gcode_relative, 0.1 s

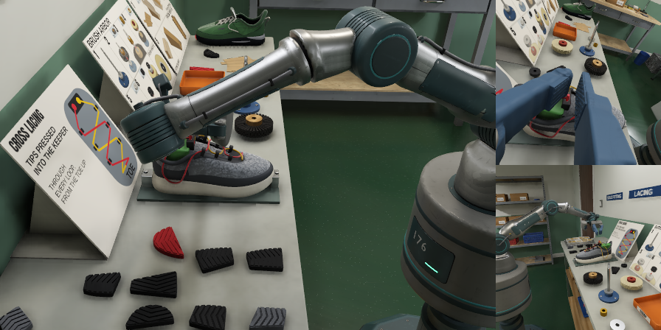R 652 -220 1048, -42 -84 -35, -89 45 0, 10. Base. Camera 849 650 1502, -29 -79 -54, -94 34 2

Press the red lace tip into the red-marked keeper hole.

G91 G1 X2.6 Y5.4 Z3.9 A3.5 B-1.7 C0.6 S10.0
